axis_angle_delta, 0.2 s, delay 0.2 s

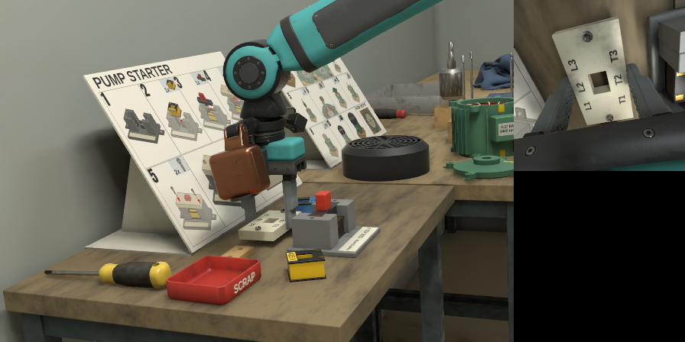R 786 -34 788, 0 0 -100, -97 22 0, 55. Camera 544 1021 1090, 23 -95 -21, -97 -22 -9

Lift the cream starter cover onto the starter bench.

position: 0.0 0.0 -1.1; rotation: 0.27 -0.96 -0.02 0.1; gripper: 4.6
